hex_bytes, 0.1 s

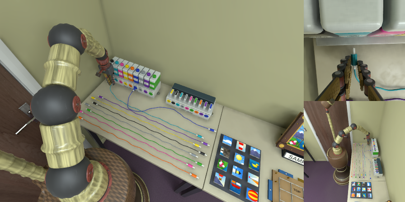R -286 830 791, 5 100 8, 90 -1 -43, 13. Base. Camera 1708, 2 80 60, 100 -2 0

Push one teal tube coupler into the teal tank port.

81580180F8177E481FFF8800800800
